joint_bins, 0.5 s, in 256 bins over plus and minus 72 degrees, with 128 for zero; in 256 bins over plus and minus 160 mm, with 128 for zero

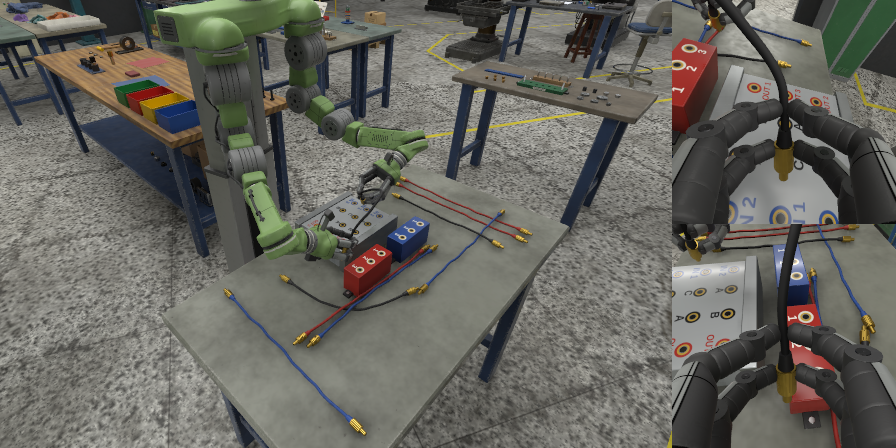R joints 39 -9 80 18 108 -136 41, 505 -277 158, 28 81 -52, 94 -33 -1, 3, tips 19 -9 146, 18 10 146, -18 14 146, -18 -12 145. L joints -5 -8 61 45 116 -136 69, 445 -55 169, -31 -84 -45, -94 21 25, 2, tips 18 9 146, 18 -9 146, -18 -12 145, -18 14 145. Torso joints 786. Base. Camera 891 -1007 852, -40 69 -60, 87 49 -1

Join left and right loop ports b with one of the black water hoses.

127 123 134 129 128 128 132 0 128 128 128 128 128 128 128 128 128 128 128 128 129 127 129 129 129 128 128 0 128 128 128 128 128 128 128 128 128 128 128 128 128 128 128 128
